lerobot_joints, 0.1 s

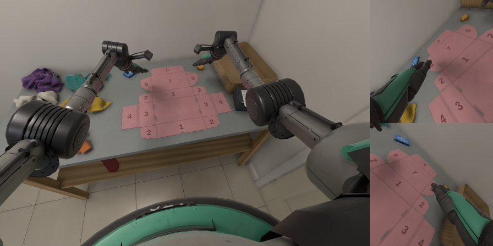R joints 59 9 -11 37 19 -67 -10, 672 -248 922, -18 -2 -98, 97 15 -18, 29, tips 55 104 74, 27 143 97, 4 153 102, -17 144 98, -39 120 89. L joints 63 -2 -29 33 19 -64 11, 669 86 921, -18 3 -98, -98 13 18, 29, tips 56 -104 74, 27 -143 97, 4 -153 102, -17 -145 97, -39 -121 88. Torso joints 353. Base. Camera 86 -15 1399, 56 -12 -82, -20 -98 1
{"right_j1.pos": 59.0, "right_j2.pos": 9.1, "right_j3.pos": -10.7, "right_j4.pos": 36.7, "right_j5.pos": 19.1, "right_j6.pos": -66.9, "right_j7.pos": -10.3, "right_grip.pos": 30, "right_thumb_x.pos": 55.1, "right_thumb_y.pos": 104.2, "right_thumb_z.pos": 74.3, "right_index_x.pos": 26.5, "right_index_y.pos": 143.4, "right_index_z.pos": 97.2, "right_middle_x.pos": 4.4, "right_middle_y.pos": 153.3, "right_middle_z.pos": 102.0, "right_ring_x.pos": -17.3, "right_ring_y.pos": 144.5, "right_ring_z.pos": 98.0, "right_little_x.pos": -39.4, "right_little_y.pos": 120.1, "right_little_z.pos": 88.8, "left_j1.pos": 62.6, "left_j2.pos": -2.4, "left_j3.pos": -28.9, "left_j4.pos": 32.8, "left_j5.pos": 18.7, "left_j6.pos": -64.2, "left_j7.pos": 10.8, "left_grip.pos": 30, "left_thumb_x.pos": 55.9, "left_thumb_y.pos": -104.0, "left_thumb_z.pos": 74.0, "left_index_x.pos": 26.9, "left_index_y.pos": -143.2, "left_index_z.pos": 97.1, "left_middle_x.pos": 4.4, "left_middle_y.pos": -153.1, "left_middle_z.pos": 101.7, "left_ring_x.pos": -17.5, "left_ring_y.pos": -144.8, "left_ring_z.pos": 97.5, "left_little_x.pos": -39.2, "left_little_y.pos": -120.7, "left_little_z.pos": 88.2, "t1.pos": 352.6, "forward.pos": 0.0, "left.pos": 0.0, "turn_left.pos": 0.0}

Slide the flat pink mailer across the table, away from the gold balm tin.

{"right_j1.pos": 58.2, "right_j2.pos": 9.7, "right_j3.pos": -10.7, "right_j4.pos": 40.9, "right_j5.pos": 19.2, "right_j6.pos": -69.1, "right_j7.pos": -9.5, "right_grip.pos": 30, "right_thumb_x.pos": 55.1, "right_thumb_y.pos": 104.2, "right_thumb_z.pos": 74.2, "right_index_x.pos": 26.4, "right_index_y.pos": 143.4, "right_index_z.pos": 97.2, "right_middle_x.pos": 4.0, "right_middle_y.pos": 153.6, "right_middle_z.pos": 102.0, "right_ring_x.pos": -17.2, "right_ring_y.pos": 144.6, "right_ring_z.pos": 97.8, "right_little_x.pos": -40.1, "right_little_y.pos": 122.5, "right_little_z.pos": 85.5, "left_j1.pos": 62.0, "left_j2.pos": -1.6, "left_j3.pos": -28.2, "left_j4.pos": 37.0, "left_j5.pos": 17.9, "left_j6.pos": -67.2, "left_j7.pos": 11.3, "left_grip.pos": 30, "left_thumb_x.pos": 56.0, "left_thumb_y.pos": -104.4, "left_thumb_z.pos": 74.2, "left_index_x.pos": 27.0, "left_index_y.pos": -143.2, "left_index_z.pos": 97.0, "left_middle_x.pos": 4.5, "left_middle_y.pos": -152.9, "left_middle_z.pos": 101.9, "left_ring_x.pos": -17.6, "left_ring_y.pos": -144.4, "left_ring_z.pos": 97.6, "left_little_x.pos": -39.8, "left_little_y.pos": -123.0, "left_little_z.pos": 85.0, "t1.pos": 329.0, "forward.pos": 0.0, "left.pos": 0.0, "turn_left.pos": 0.0}
